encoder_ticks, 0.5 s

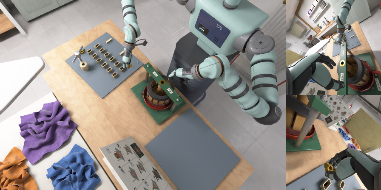R joints 63 72 -66 117 73 -59 57, 487 -200 93, 1 0 -100, 88 47 0, 14, tips 12 23 104, 20 50 105, 6 50 105. L joints 71 60 -37 123 113 -94 50, 419 102 269, 0 0 -100, -59 81 0, 47, tips 12 -10 105, 19 -69 105, 5 -69 105. Torso joints 278. Base. Camera 800 266 952, -28 -28 -92, -77 64 4
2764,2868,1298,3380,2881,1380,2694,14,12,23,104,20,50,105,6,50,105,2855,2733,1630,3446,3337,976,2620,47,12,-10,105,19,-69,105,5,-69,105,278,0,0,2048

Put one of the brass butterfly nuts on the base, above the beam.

2943,2860,1318,3382,3172,1304,2520,0,14,37,101,19,43,103,5,43,102,2854,2733,1630,3446,3336,976,2620,47,12,-9,105,19,-69,105,5,-69,105,278,0,0,2048
